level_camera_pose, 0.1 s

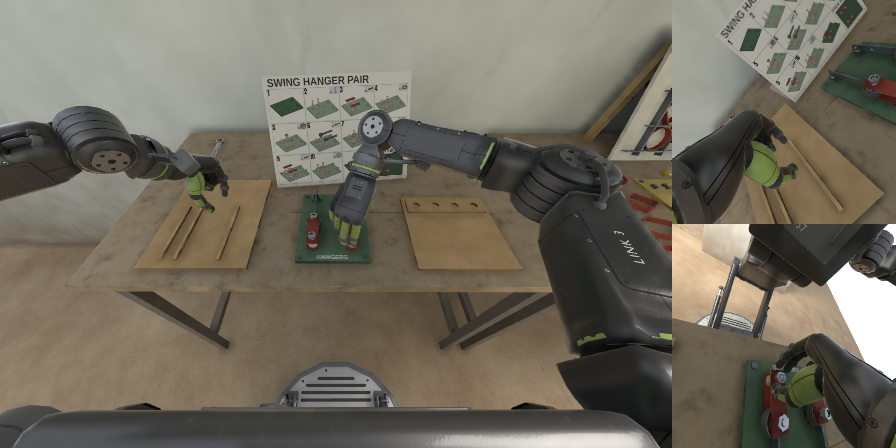R 42 410 313, -4 100 -3, -44 -5 -90, 23, tips 15 28 125, 24 66 126, 6 66 126, -10 40 66, -21 39 59. L -266 350 366, 0 100 0, -26 0 -97, 22, tips 15 -21 124, 15 -72 125, 7 -44 74, -10 -40 66, -21 -39 59. Base. Head 0 50. Camera 463, 0 77 64, 100 0 0
R511603328496600497456495410023t500500500i500500500m500500500r500500500l500500500 L433587341500600500474500403022t500500500i500500500m500500500r500500500l500500500 B500500500 E500500

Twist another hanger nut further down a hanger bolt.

R510603329499600497496497400023 L433587341500600500474500403021
